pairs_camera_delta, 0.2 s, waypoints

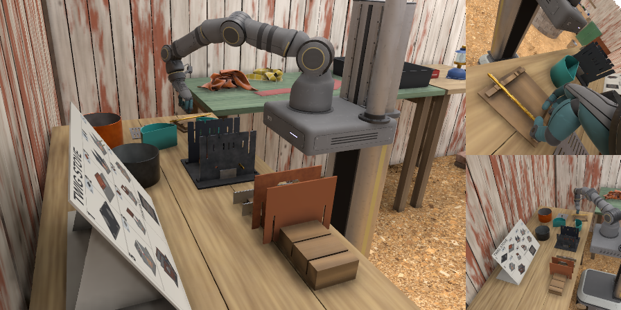R -182 -165 1444, -14 83 54, 55 52 -66, 9, tips 15 24 91, 15 54 92, 5 37 62. Base. Camera 497, 3 -91 -41

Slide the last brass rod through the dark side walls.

position x=+0 y=+5 z=+1 grip=+1 thumb thumb_x=+0 thumb_y=+0 thumb_z=+0 index index_x=+0 index_y=+0 index_z=+0 middle middle_x=+0 middle_y=+0 middle_z=+0 | base forward=+0 left=+0 turn_left=+0.0
